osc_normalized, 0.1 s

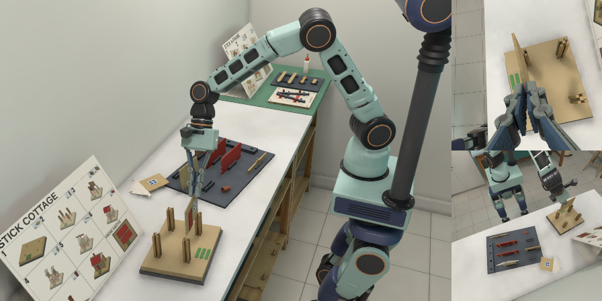R 471 312 216, -7 48 -88, 99 14 0, 3. Base. Camera -7 1289 1023, 31 -79 -53, -93 -36 0

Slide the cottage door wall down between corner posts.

[0.005, -0.001, -0.024, 0.000, 0.000, 0.000, 1.00, 0.000, 0.000, 0.000]
